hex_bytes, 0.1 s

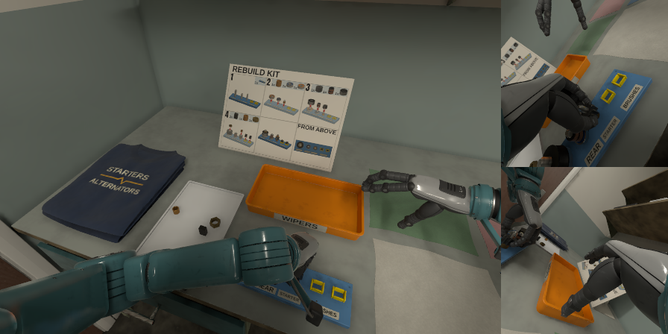R 296 406 336, -49 82 31, -69 -57 44, 96, tips 15 -12 123, 21 106 124, 4 106 125. L 98 494 232, 0 100 0, -63 0 -77, 26, tips 16 -24 124, 21 -65 125, 4 -64 126. Base. Head 20 41. Camera 545, 0 66 75, 100 0 0

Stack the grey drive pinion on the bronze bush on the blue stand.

800800800800800800000800800800800800800800800800800800800800800800E267F782180D7FD7F2803800800800800800800800800
